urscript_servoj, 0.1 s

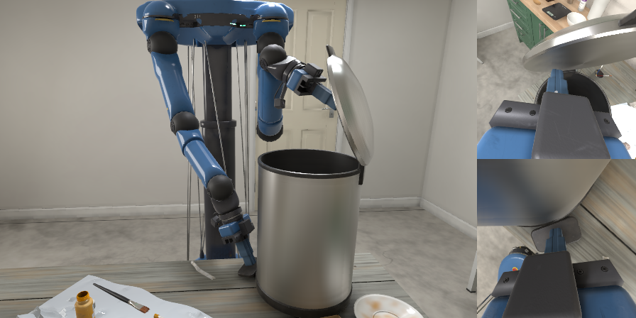R joints -25 32 37 16 -46 -35, 605 76 32, 29 35 -89, 77 -64 0, 0. L joints -9 28 114 -43 -94 29, 639 281 477, 63 59 -50, 68 -73 -1, 0. Torso joints 739. Camera 1374 -12 529, -97 7 -25, 7 100 0
servoj([-0.4324, 0.5634, 0.6453, 0.2848, -0.7969, -0.6048]) # right
rq_move(255) # right
servoj([-0.1556, 0.4845, 1.9963, -0.7532, -1.6406, 0.4985]) # left
rq_move(255) # left
set_torso([0.739])

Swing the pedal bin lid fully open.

servoj([-0.4340, 0.5871, 0.5763, 0.2916, -0.7573, -0.6165]) # right
rq_move(254) # right
servoj([-0.1265, 0.5354, 1.9039, -0.7253, -1.5957, 0.5125]) # left
